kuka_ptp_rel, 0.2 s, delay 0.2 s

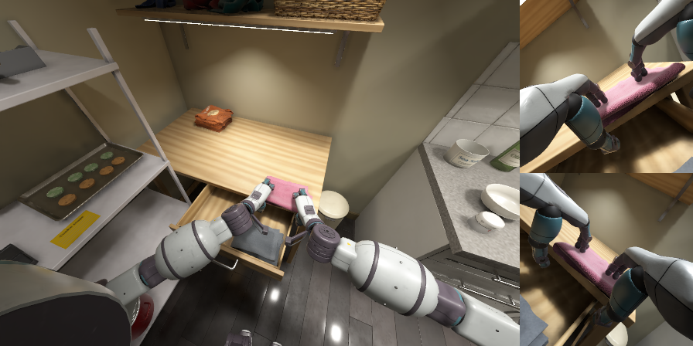R joints 43 46 -72 122 -21 -60 79, 570 -65 831, 43 9 -90, 88 19 44, 92, tips 21 3 153, 30 116 155, 6 117 154. L joints 19 34 -39 119 -15 -47 48, 599 82 830, 46 -9 -88, -86 21 -47, 87, tips 21 -5 153, 30 -112 155, 6 -112 154. Torso joints 532. Base. Head 12 48. Camera 152 16 1506, 65 14 -74, 21 -98 0

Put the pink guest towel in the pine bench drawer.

R: PTP_REL {A1 -1.35, A2 0.14, A3 0.06, A4 0.05, A5 -3.77, A6 0.91, A7 1.45}
R: GRIP(79.9)
R: SET_thumb({thumb_x 0.1, thumb_y 1.9, thumb_z -0.2})
R: SET_index({index_x 0.0, index_y -2.7, index_z -0.1})
R: SET_middle({middle_x 0.0, middle_y -3.8, middle_z 0.0})
L: PTP_REL {A1 -2.26, A2 -1.19, A3 1.25, A4 -0.16, A5 -4.30, A6 2.15, A7 1.65}
L: GRIP(75.4)
L: SET_thumb({thumb_x 0.0, thumb_y -5.5, thumb_z 0.1})
L: SET_index({index_x 0.0, index_y 3.4, index_z 0.0})
L: SET_middle({middle_x 0.0, middle_y 1.2, middle_z 0.0})
